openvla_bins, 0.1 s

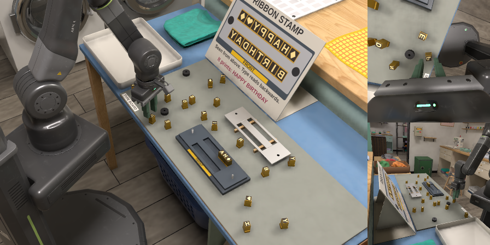R -109 -38 1440, 1 69 72, -59 59 -56, 26. Base. Camera 1072, -1 -69 -72

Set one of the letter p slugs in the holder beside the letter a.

128 131 131 128 128 128 61 128 128 128
